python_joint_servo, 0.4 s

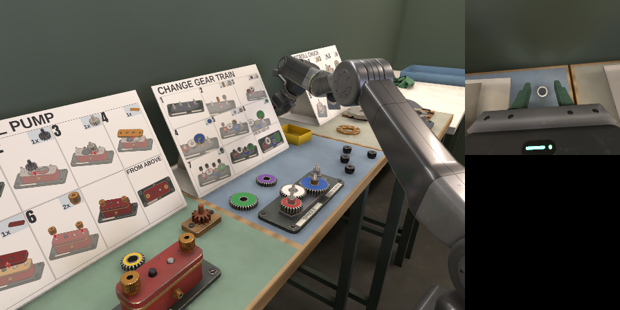R joints 24 71 15 23 63 141, 860 -342 59, 61 11 -79, 18 -98 0, 47. Torso joints 377. Camera 57 524 442, 69 -59 -42, -65 -76 -1
arm.servo_j([0.425, 1.236, 0.260, 0.403, 1.105, 2.455])
arm.gripper.move(0.047)
torso.move(0.377)

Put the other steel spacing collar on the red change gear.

arm.servo_j([0.425, 1.234, 0.273, 0.406, 1.095, 2.449])
